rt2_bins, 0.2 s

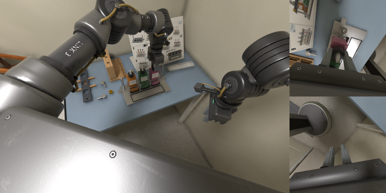R 361 -163 235, 0 0 -100, 100 -4 0, 20. L 659 122 140, 0 0 -100, -73 -68 -1, 33. Base. Camera 116 20 677, 50 15 -85, 29 -96 0

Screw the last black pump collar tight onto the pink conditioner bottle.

0 128 128 128 128 128 128 210 128 128 128 128 129 98 255 128 128 128
